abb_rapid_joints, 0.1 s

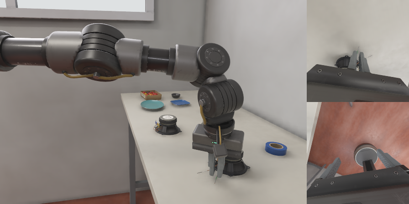R joints 134 -17 -129 74 -46 54 -172, 523 68 1065, 0 0 -100, 0 -100 0, 110. L joints 94 20 124 24 66 43 -46, 647 570 866, -3 22 -98, -99 -13 0, 8. Torso joints 669. Camera 790 46 1192, -52 81 -27, 84 54 1
T_ROB_R: MoveAbsJ [134.5,-16.9,-129.2,74.5,-46.1,54.0,-172.0], vmax, fine, tool0;
T_ROB_R: g_MoveTo 110.0;
T_ROB_L: MoveAbsJ [93.6,20.1,124.4,24.0,66.2,43.0,-46.3], vmax, fine, tool0;
T_ROB_L: g_MoveTo 8.0;
Set_torso [668.6];

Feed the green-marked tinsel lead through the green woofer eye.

T_ROB_R: MoveAbsJ [134.5,-16.9,-129.2,74.5,-46.1,54.1,-172.0], vmax, fine, tool0;
T_ROB_L: MoveAbsJ [93.4,20.0,124.1,23.9,66.5,42.6,-46.4], vmax, fine, tool0;
T_ROB_L: g_MoveTo 9.0;
